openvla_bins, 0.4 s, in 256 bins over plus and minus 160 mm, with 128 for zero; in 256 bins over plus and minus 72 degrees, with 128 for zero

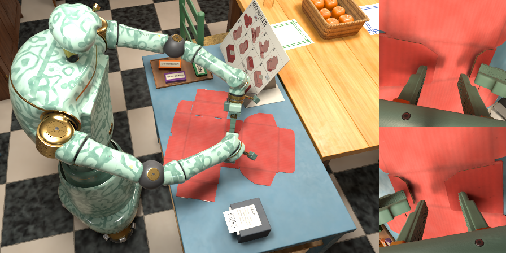R 162 87 1378, 10 7 99, -13 99 -5, 48. L 178 8 1433, -7 92 40, -14 38 -91, 49. Base. Camera 1213, -1 -58 -82

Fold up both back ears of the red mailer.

93 122 68 101 125 131 113 104 64 111 154 130 126 113 128 128 128
